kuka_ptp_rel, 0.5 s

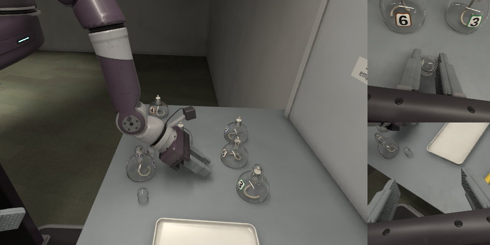R joints 61 46 31 110 80 54 -2, 331 -309 158, 59 57 -57, 65 -76 -8, 94. L joints -32 75 25 66 41 -39 168, 572 -20 24, 77 2 -64, 1 -100 -1, 25. Torso joints 874. Camera 512 -432 423, 0 84 -54, 100 2 3

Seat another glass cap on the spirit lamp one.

L: PTP_REL {A1 0.01, A2 -3.57, A3 1.07, A4 2.82, A5 -0.21, A6 -0.23, A7 0.28}
L: GRIP(0.0)
